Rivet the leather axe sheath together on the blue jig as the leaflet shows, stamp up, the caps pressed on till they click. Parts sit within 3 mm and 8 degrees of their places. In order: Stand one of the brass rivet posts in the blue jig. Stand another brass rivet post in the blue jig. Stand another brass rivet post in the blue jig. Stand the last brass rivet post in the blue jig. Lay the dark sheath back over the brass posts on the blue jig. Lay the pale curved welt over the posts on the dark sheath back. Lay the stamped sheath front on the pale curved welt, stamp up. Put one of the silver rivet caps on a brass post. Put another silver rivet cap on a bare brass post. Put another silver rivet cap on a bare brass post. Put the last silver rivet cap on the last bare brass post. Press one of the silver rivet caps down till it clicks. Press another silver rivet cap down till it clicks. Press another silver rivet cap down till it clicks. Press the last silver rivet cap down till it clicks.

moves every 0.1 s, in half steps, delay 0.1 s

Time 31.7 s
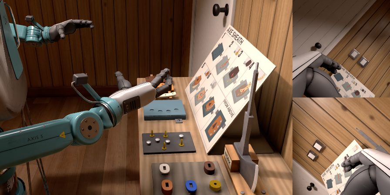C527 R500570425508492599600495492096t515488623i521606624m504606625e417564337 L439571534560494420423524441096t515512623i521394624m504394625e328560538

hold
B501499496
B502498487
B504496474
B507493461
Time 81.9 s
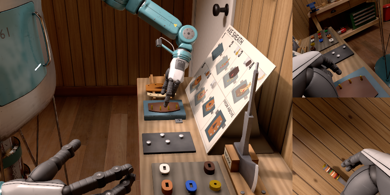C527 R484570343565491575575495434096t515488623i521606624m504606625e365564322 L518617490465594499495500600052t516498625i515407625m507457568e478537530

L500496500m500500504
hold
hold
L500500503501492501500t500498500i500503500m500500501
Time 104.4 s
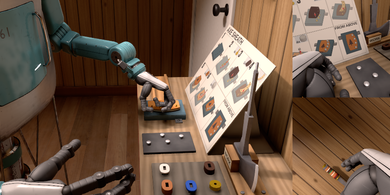C527 R484570343565492575575495434096t515488623i521606624m504606625e365564322 L511620463506586449401500487012t517473606i518435608m506457574e422573523

L489530474496446499500e437536371
L492528476497458500500e458520404
L495522482499472499500e476510434
L498514487500482497500e487504461
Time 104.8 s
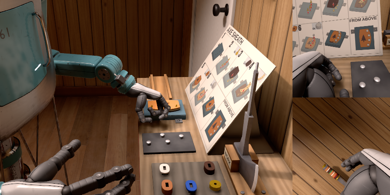C527 R484570343565491575575495434096t515488623i521606624m504606625e365564322 L510625458524584452411499454012t517472606i518434608m506457574e408581498

Le494500483
hold
hold
L505502488e513504504
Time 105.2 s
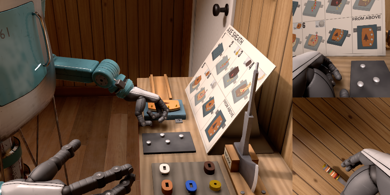C527 R484570343565492575575495434096t515488623i521606624m504606625e365564322 L509626457528584453414500449012t517472606i518434608m506457574e406582493

L513506477e526506507
L521514465499502501500e540508507
L522520458e545508504
L517524467e539506508
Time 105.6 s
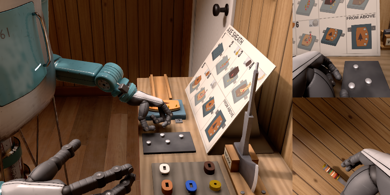C527 R484570343565492575575495434096t515488623i521606624m504606625e365564322 L512628452527584453413499450012t517472606i518434608m506457574e411583494

L509524481e527502512
L503516494e516500509
hold
L500504500
